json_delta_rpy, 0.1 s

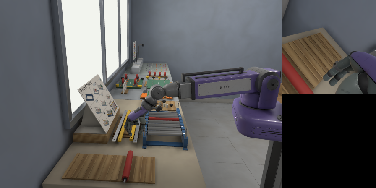R 620 250 142, -1 -1 -100, 88 47 -1, 37, tips 15 22 122, 24 73 123, 7 74 123, -8 32 78, -18 32 70. Base. Camera 326 1148 633, 27 -92 -29, -96 -29 1

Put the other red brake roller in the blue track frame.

{"arm": {"position": {"x": 2.6, "y": 24.3, "z": -5.5}, "rotation": {"roll": 0.2, "pitch": -0.1, "yaw": -4.1}, "grip": 0.39}}
